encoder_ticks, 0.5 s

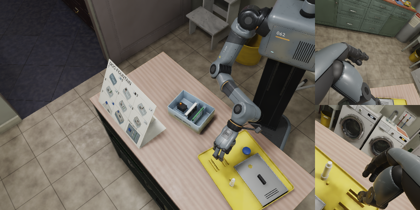R joints 25 17 -38 101 -10 -83 66, 616 -84 121, 19 6 -98, 93 -33 16, 31, tips 16 24 123, 26 71 125, 6 71 125, -13 40 66. L joints -24 71 59 142 -109 88 -56, 414 309 397, 69 -45 -57, -32 -89 32, 96, tips 17 13 122, 29 -106 123, 6 -107 125, -18 -107 121. Torso joints 701. Camera 1154 7 1285, -45 -35 -82, -51 86 -9
2328,2240,1618,3197,1934,1108,2803,31,16,24,123,26,71,125,6,71,125,-13,40,66,1770,2853,2717,3668,811,3047,1414,96,17,13,122,29,-106,123,6,-107,125,-18,-107,121,701

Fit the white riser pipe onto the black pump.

2532,2197,1608,2959,2198,1213,2531,31,17,23,123,26,70,125,6,71,124,-13,40,66,1770,2852,2718,3668,812,3047,1414,96,17,13,122,29,-106,124,6,-107,125,-18,-107,121,701
